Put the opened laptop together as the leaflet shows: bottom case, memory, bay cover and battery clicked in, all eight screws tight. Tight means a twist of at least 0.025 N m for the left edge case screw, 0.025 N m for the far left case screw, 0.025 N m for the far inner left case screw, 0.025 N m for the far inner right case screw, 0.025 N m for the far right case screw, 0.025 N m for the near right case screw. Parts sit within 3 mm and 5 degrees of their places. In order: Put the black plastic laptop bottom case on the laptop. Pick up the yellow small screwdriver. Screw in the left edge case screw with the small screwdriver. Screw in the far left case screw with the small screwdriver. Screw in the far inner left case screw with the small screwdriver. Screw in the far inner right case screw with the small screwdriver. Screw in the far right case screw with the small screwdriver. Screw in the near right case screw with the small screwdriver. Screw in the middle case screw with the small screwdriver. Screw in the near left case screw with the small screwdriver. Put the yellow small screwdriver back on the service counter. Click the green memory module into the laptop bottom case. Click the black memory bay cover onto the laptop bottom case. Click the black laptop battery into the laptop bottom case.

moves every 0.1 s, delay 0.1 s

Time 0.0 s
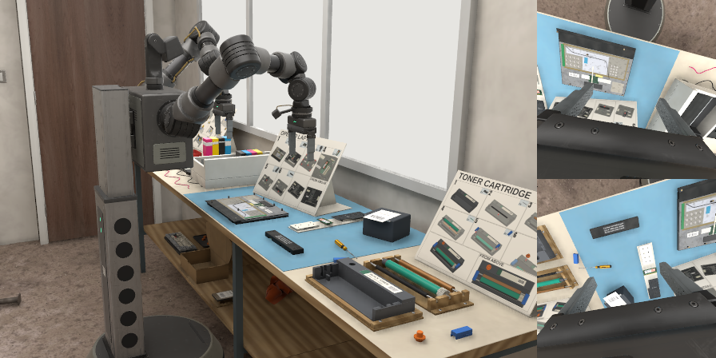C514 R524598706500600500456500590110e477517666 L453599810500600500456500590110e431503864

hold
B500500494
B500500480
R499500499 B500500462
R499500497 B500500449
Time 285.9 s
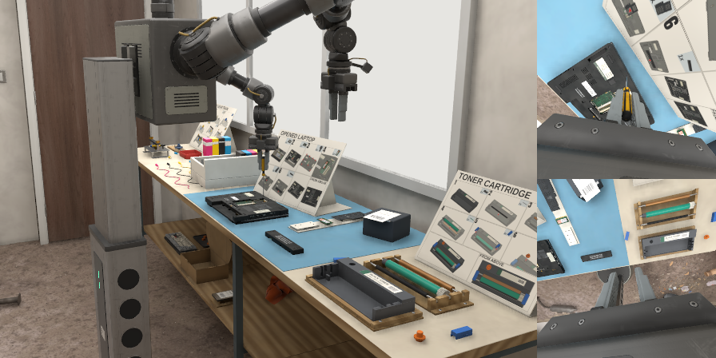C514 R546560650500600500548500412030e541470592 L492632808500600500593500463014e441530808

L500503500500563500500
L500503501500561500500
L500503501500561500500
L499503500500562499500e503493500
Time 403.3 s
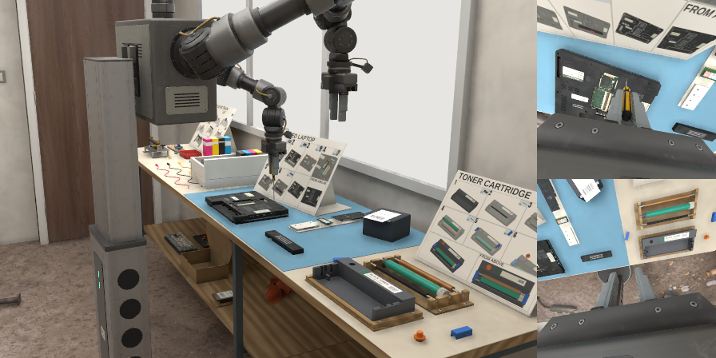C514 R546560650500600500548500412030e541470592 L503632786500600500561500421014e451534801

L501500499500439500500e500510498
L502500500500439501500
L502500499500440500500
L501500500500439500500e500504499
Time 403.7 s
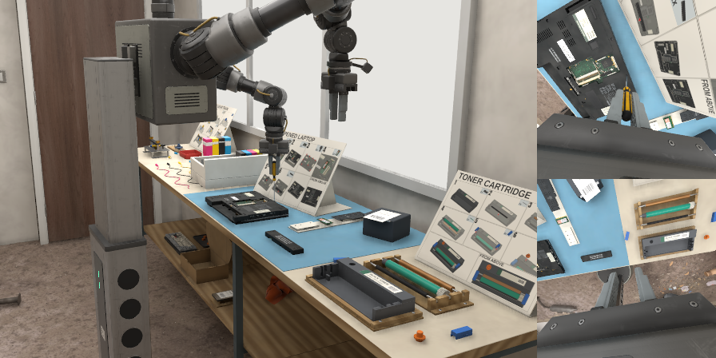C514 R546560650500600500548500412030e541470592 L503632786500600500600500495014e450538800

L501500501500438500500
L501499501500439500500e503498499
L501500500500439500500
L501500501500439500500e503498499
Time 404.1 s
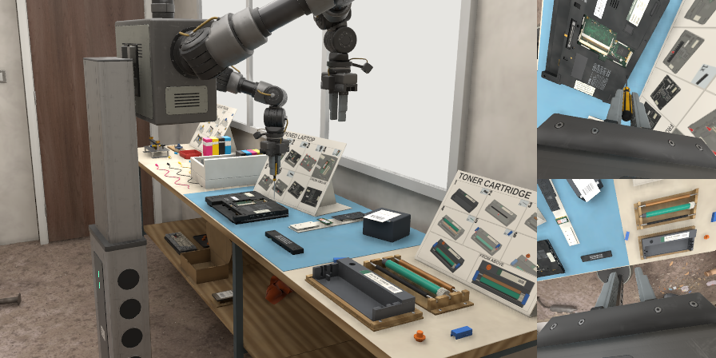C514 R546560650500600500548500412030e541470592 L504632787500600500569500572014e449540800

L500501501500439500500
L501500502500439500500e501498500
L499501501500439500500
L500501501500454500500e500498500
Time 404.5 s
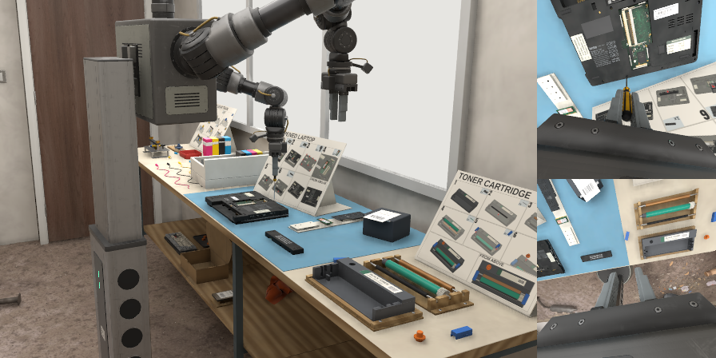C514 R546560650500600500548500412030e541470592 L504632787500600500491500600014e450540799

L499504500500477500500
L500503500500508500500e503493500
L500503499500537500500
L500503498500555500500
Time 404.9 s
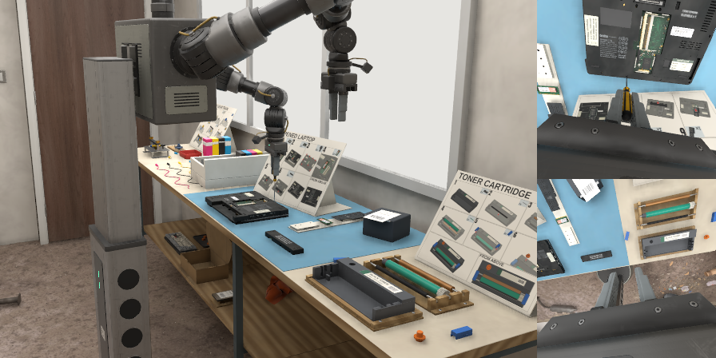C514 R546560650500600500548500412030e541470593 L504632787500600500473500596014e450539799

L500503498500561500500
L499503499499562500500
L499503499499563500500
L499503498500563500500
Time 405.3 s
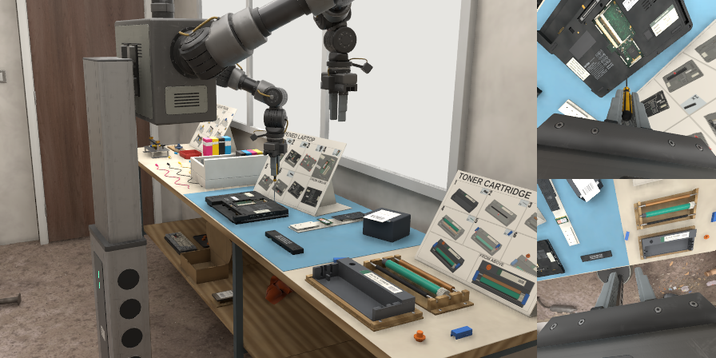C514 R546560650500600500548500412030e541470592 L504632787500600500553500585014e452535800

L499503499500562500500
L498503499500562500500
L498503499500563500500e505486499
L498503499500563500500
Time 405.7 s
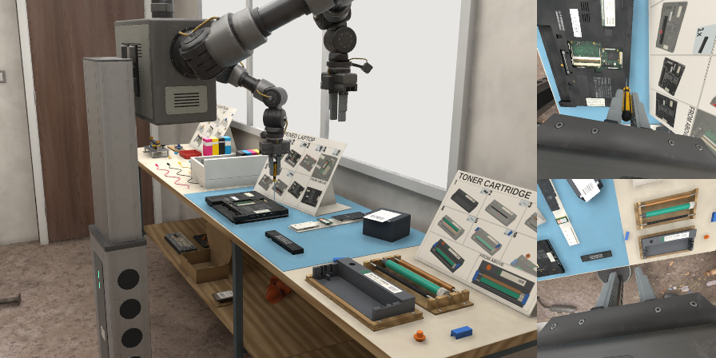C514 R546560650500600500548500412030e541470592 L503632786500600500599500515014e453531800

L498503499500562500500
L498503500500562500500
L498503500500563500500
L499503501499563501500e504492497
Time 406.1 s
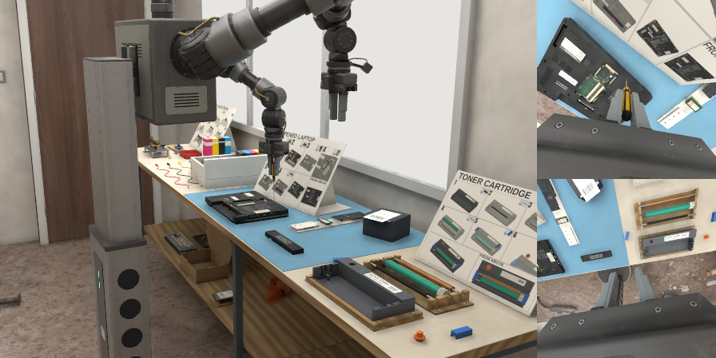C514 R546560650500600500548500412030e541470592 L503632786500600501577500436014e456525799

L499503500500562501500e500499499
L498503501500563500500e500504501
L499503502499563500500
L499503502499562500500e499501501
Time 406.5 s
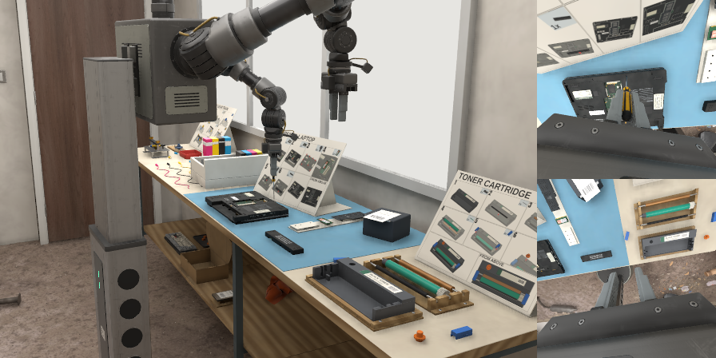C514 R546560650500600500548500412030e541470592 L502632787500600501501501400014e457523798

L499503501500562500500e501502500
L500503501500563500500e498505501
L501503501500563501500e500504499
L501503500500547501500e500505499
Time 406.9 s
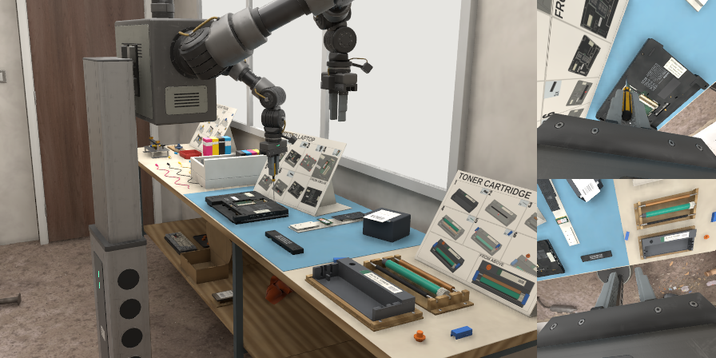C514 R546560650500600500548500412030e541470592 L502632787500600500425501434014e456523799

L500503500500524500500
hold
hold
hold
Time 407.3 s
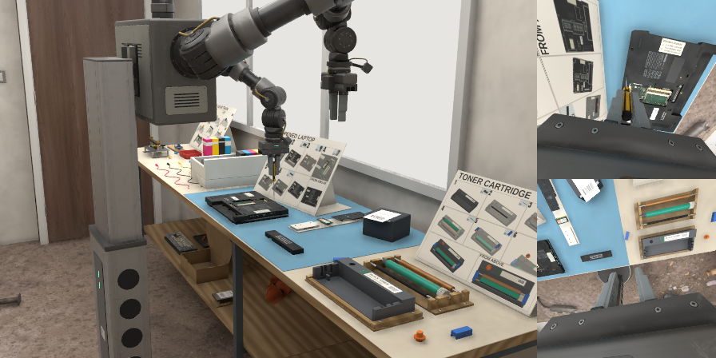C514 R546560650500600500548500412030e541470592 L503632787500600501408501460014e456524799

hold
hold
L499500500
L499498501499497500500
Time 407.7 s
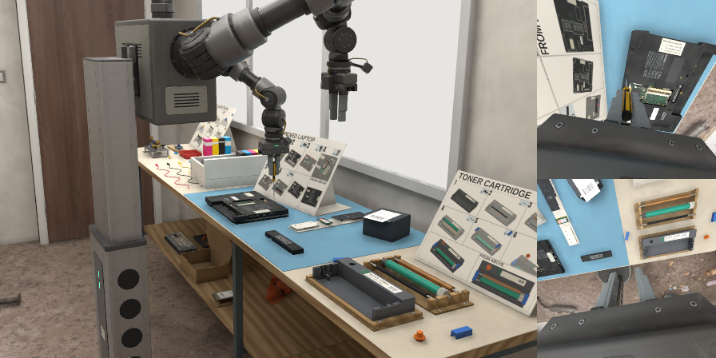C514 R546560650500600500548500412030e541470592 L503632787500600501408501460014e456524799

L500497500499477501500
L499498499500454500500
L498500499500442500500
L499500498500439500500
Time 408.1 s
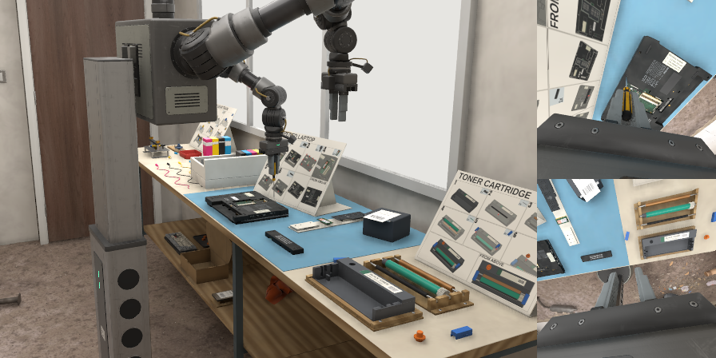C514 R546560650500600500548500412030e541470592 L502632787500600500432500427014e455525799

L500500498500439500500
L500500498500439500500
L500500499500439500500
L501500498500439500500
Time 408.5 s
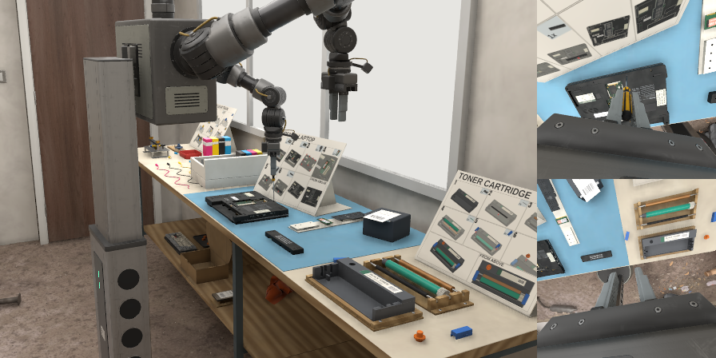C514 R546560650500600500548500412030e541470592 L502632787500600500511500401014e452531801

L500500498500439500500
L500500499500440500500
L501500500500439500500
L502500499500439500500e501509497
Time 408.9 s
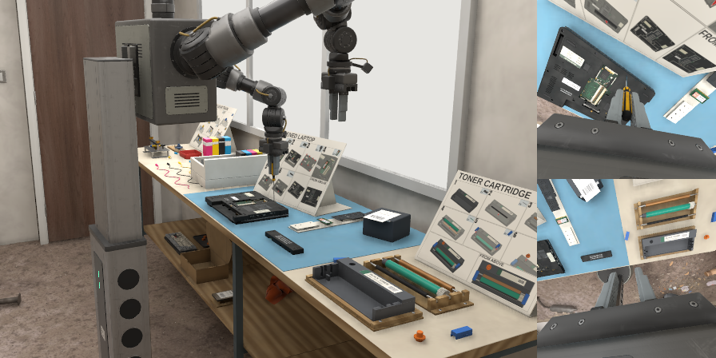C514 R546560650500600500548500412030e541470592 L502632786500600500582500443014e450537801

L502500499500439500500
L502500500500439500500e502502498
L501500500500439500500
L502499500500439500500e502499499
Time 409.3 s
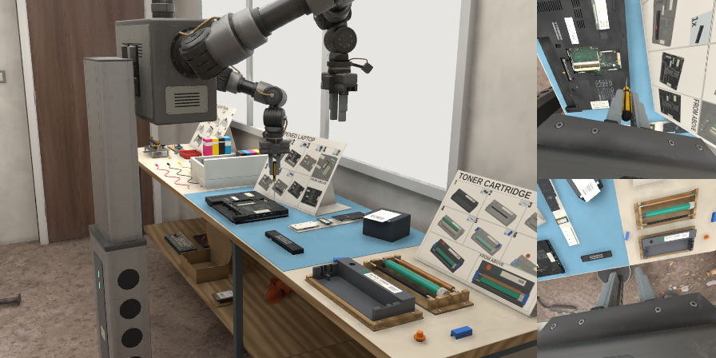C514 R546560650500600500548500412030e541470592 L503632786500600500597500525014e449540800

L501500500500439500500e503498499
L501500502500439500500e501497500
L500501502499439500500e500500500
L500500502499440500500e500501500
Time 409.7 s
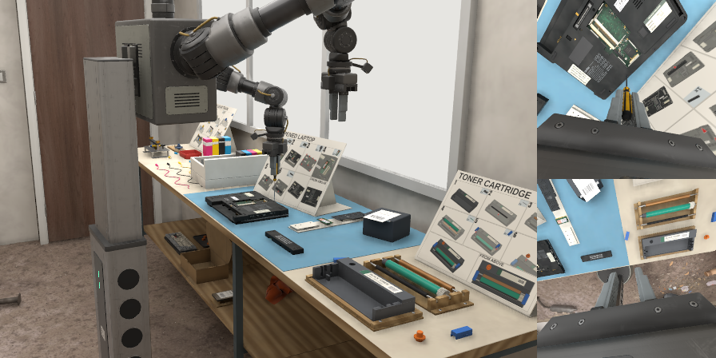C514 R546560650500600500548500412030e541470592 L504632787500600500544500590014e450539800

L500500502500439500500e500501500
L500501502500443500500e500501500
L500502501500463500500
L500503499500489500500
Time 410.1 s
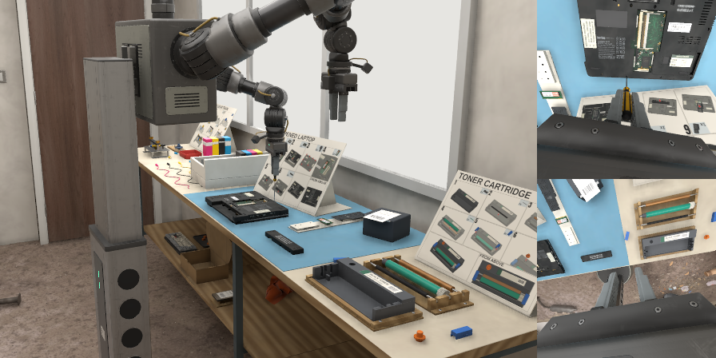C514 R546560650500600500548500412030e541470592 L504632787500600500466500594014e450540800

L500503499500521500500
L500503498500546500500
L500503498500558500500e505489500
L500503498500562500500
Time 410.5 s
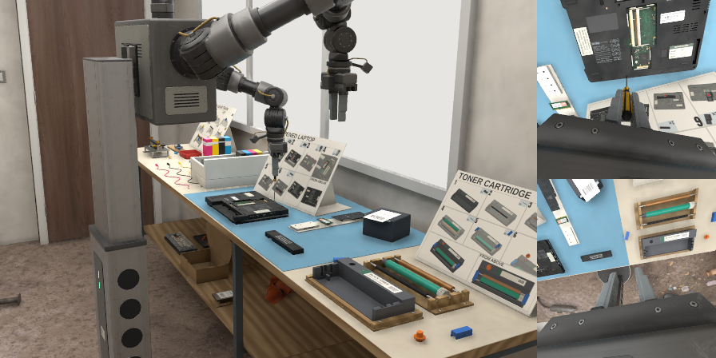C514 R546560650500600500548500412030e541470592 L504632787500600500501500600014e450539799

L499503498500562500500
L499503498500562500500
L498503498500562500500
L498503500499563500500
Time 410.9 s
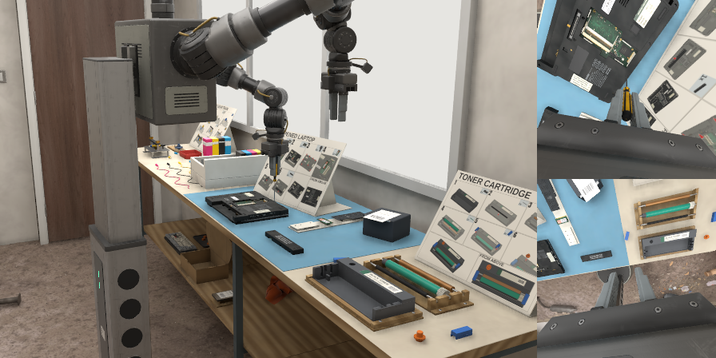C514 R546560650500600500548500412030e541470592 L504632786500600501575500566014e452534800

L498503500499563500500
L498503499500563500500
L498503499500563500500
L498503500500562500500e508486497
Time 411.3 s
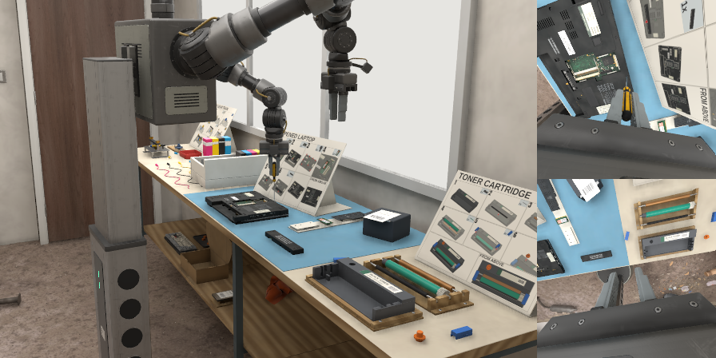C514 R546560650500600500548500412030e541470592 L503632786500600500599500486014e454530800

L498503500500562500500
L498503500500563500500
L499503500500562501500e504494497
L500503501500563501500e502499498
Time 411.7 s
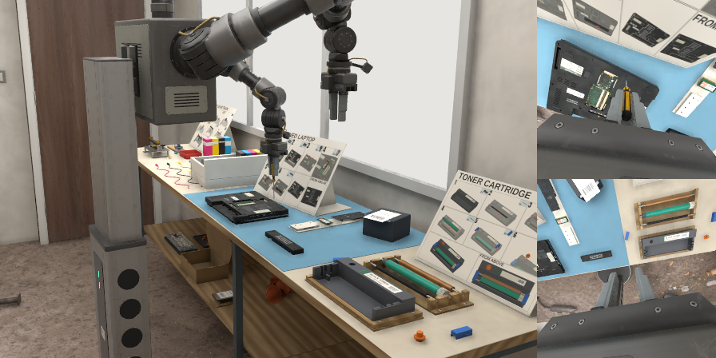C514 R546560650500600500548500412030e541470592 L502632786500600501554500416014e456524799

L500503502499563501500e500500499
L499503502499563500500e499501501
L500503502499563500500e498503501
L500503502499562500500e498503501
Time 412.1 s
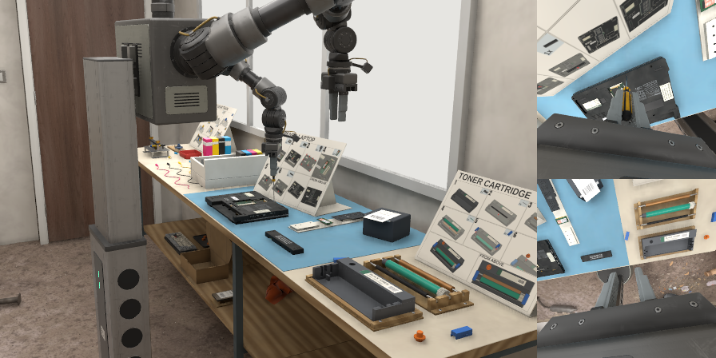C514 R546560650500600500548500412030e541470592 L502632787500600501471500404014e457523798

L500503501500562500500e499500500
L501503500500559500500e500500499
L500503500500538500500
L500503501499517500500
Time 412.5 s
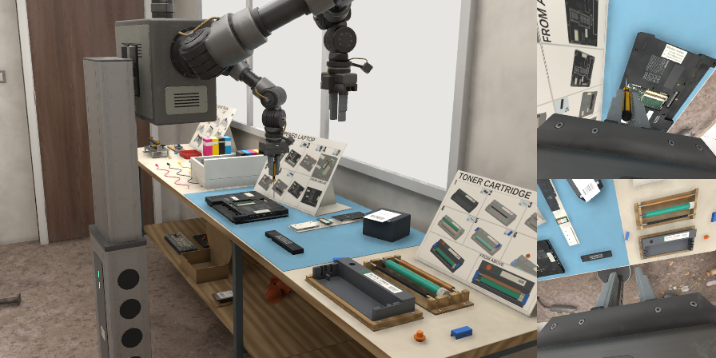C514 R546560650500600500548500412030e541470592 L503632788500600501411500454014e457523798

hold
hold
hold
hold
L499500500
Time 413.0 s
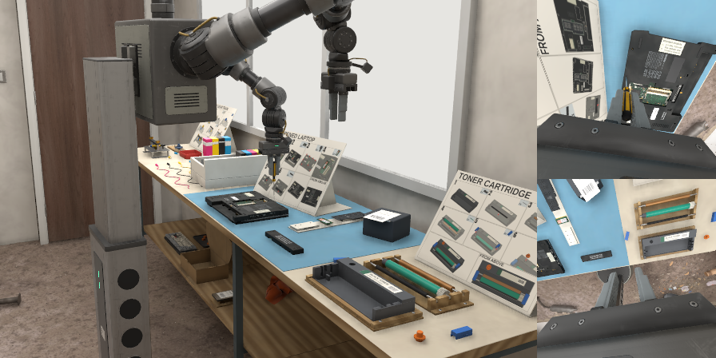C514 R546560650500600500548500412030e541470592 L503632788500600500408500460014e457523798

L499498499500497500500
L499497499500477500500
L499498499500455500500
L498500499500442500500
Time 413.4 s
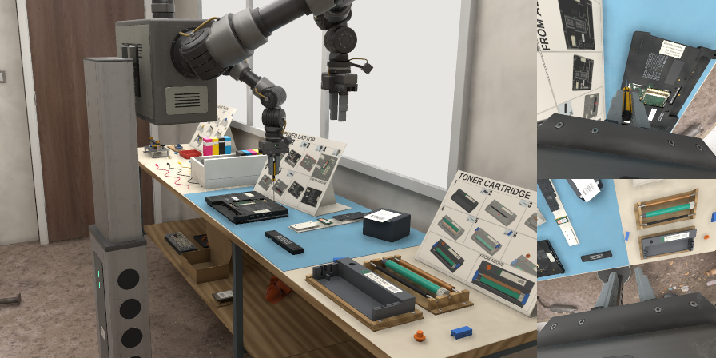C514 R546560650500600500548500412030e541470592 L503632788500600500414500449014e456523799

L499500499500439500500
L499500498500439500500
L500500498500439500500
L500500499500439500500
